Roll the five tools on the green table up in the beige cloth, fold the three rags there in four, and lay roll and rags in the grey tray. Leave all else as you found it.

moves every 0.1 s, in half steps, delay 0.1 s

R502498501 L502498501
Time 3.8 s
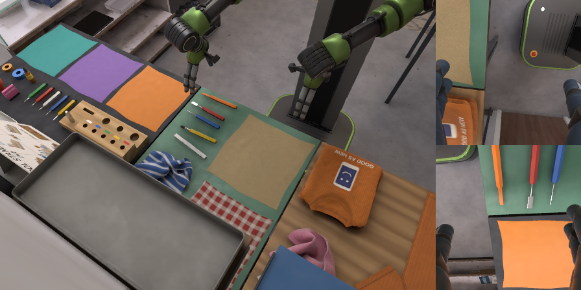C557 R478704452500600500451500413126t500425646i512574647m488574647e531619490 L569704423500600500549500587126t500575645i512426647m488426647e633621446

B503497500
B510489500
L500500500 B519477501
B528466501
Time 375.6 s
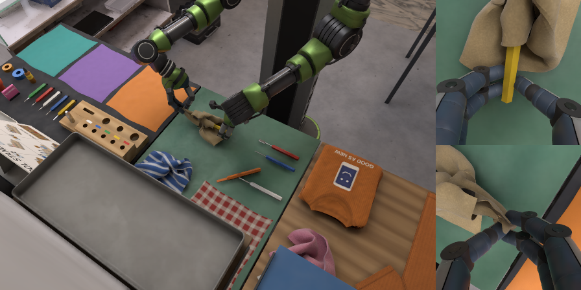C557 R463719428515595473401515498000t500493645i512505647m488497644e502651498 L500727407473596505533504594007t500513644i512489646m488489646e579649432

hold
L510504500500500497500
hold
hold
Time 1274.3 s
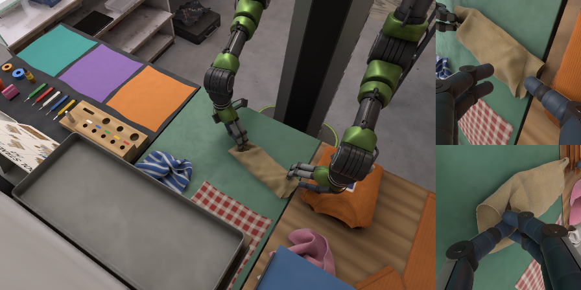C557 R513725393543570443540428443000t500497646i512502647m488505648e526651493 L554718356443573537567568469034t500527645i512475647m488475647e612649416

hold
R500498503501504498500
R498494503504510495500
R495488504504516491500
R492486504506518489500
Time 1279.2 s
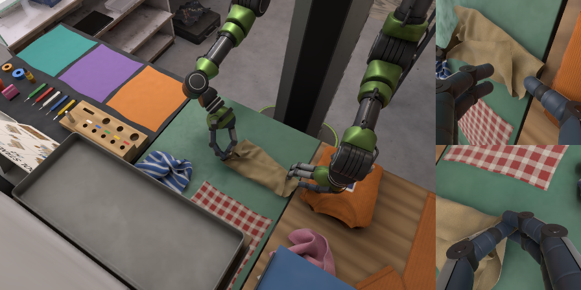C557 R499719379506576435402516509000t500497646i512502647m488504647e523651485 L554718356443573537567568469034t500526646i512475647m488475647e612649417

R495504494516528489500
R495506494516528489500
R495506494516528489500
R495506494516528492500
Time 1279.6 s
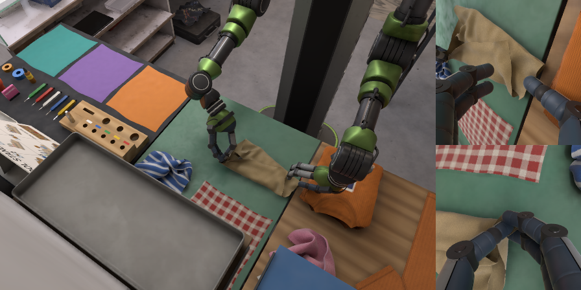C557 R497720377501582442406520527000t500497646i512502647m488504647e523651485 L554718356443573537567568469034t500526646i512475647m488475647e612649417

R496506492516528492500
R496508492517528490500 Lt500501501
R495508494514526491500
R498506496510518493500 Lt500501500
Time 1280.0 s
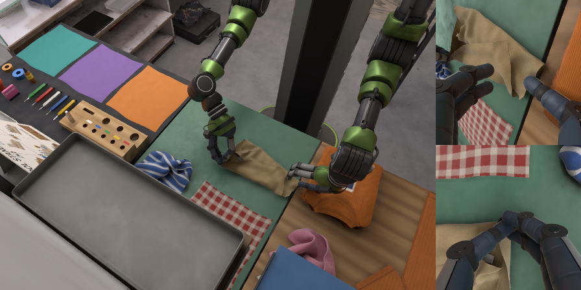C557 R496722376496588452414522547000t500497646i512502647m488504647e522651483 L554718356443573537567568469034t500526646i512475647m488475647e612649417

R498502499505510496500
hold
R500498503
hold
L498500503497502500500
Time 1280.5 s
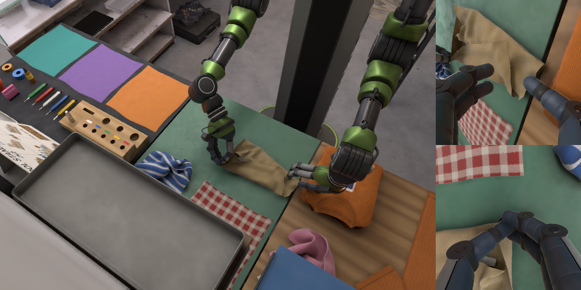C557 R496722376496589455417522551000t500497646i512502647m488504647e522651483 L554718356443573537567568469034t500526646i512475647m488475647e612649417

L481504505494504495500
L463506509487508490500
L453508509484512485500
L454508511482512484500t500499500
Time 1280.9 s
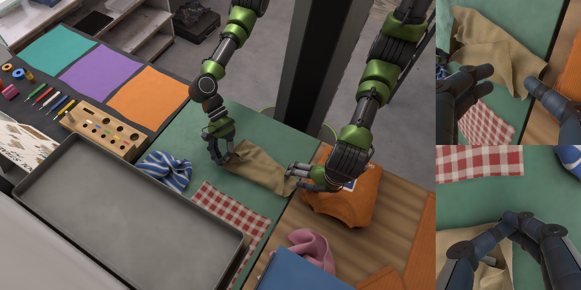C557 R496722376496589455417522551000t500497646i512502647m488504647e522651483 L550719356446577535568564464034t500527646i512475647m488475647e611649417

L463510509482512484500t500499500
L471510508482512484500
L482512507
L492514504
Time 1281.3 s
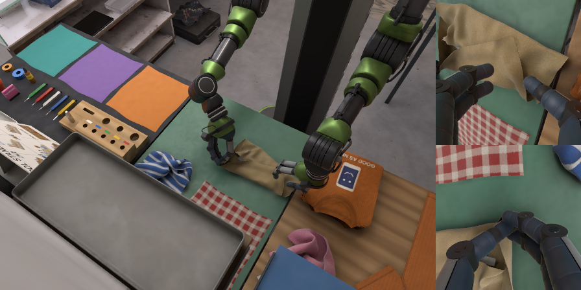C557 R496722376496589455417522551000t500497646i512502647m488504647e522651483 L544721358457585530571552453034t500526646i512475647m488475647e608649416

L498518503
L499518502
L498516503
L498512503
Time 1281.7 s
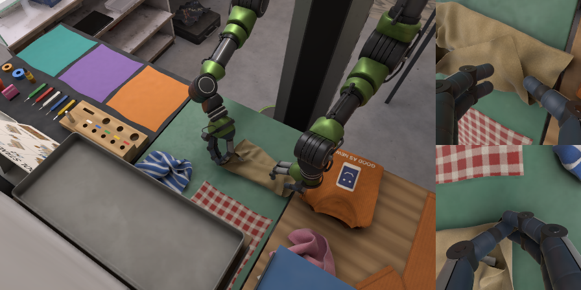C557 R496722376496589455417522551000t500497646i512502647m488504647e522651483 L543724358458586530571551451034t500526646i512475647m488475647e607649416

L496506505
L495502506
L492500507
L491498508
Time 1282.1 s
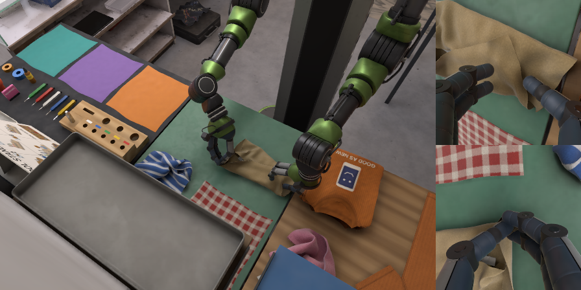C557 R496722376496589455417522551000t500497646i512502647m488504647e522651483 L542726359458586529571551451034t500526646i512475647m488475647e606648416

L491498508
L491498508
L493500510
L494498508
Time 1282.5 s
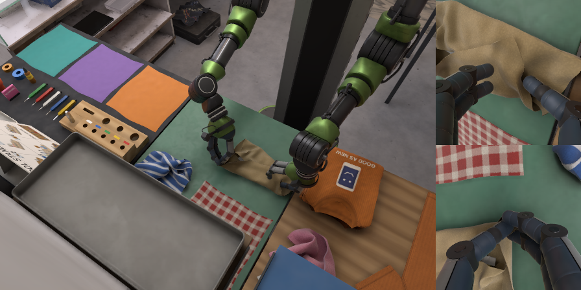C557 R496722376496589455417522551000t500497646i512502647m488504647e522651483 L541726360458586529571551451034t500526646i512475647m488475647e606648416

L495498506
L495494506
L495492506
L496488505
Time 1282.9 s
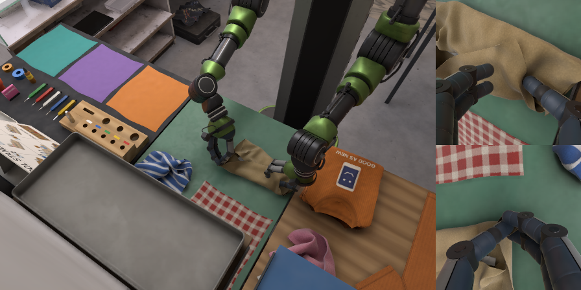C557 R496722376496589455417522551000t500497646i512502647m488504647e522651483 L540725361458586529571551451034t500526646i512475647m488475647e606648416

L498488506
L499486504
hold
hold
